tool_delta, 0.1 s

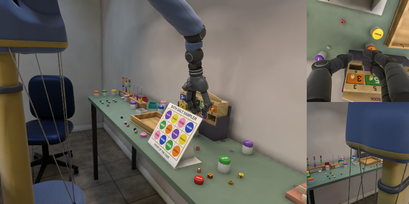R 230 284 947, 22 97 15, -55 0 83, 23, tips 0 -23 176, 15 22 178, -15 22 178. Base. Camera 442, 1 26 97, 100 -4 0

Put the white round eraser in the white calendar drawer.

R518556501494503478498t500502499i500498499m500499499 B500500500
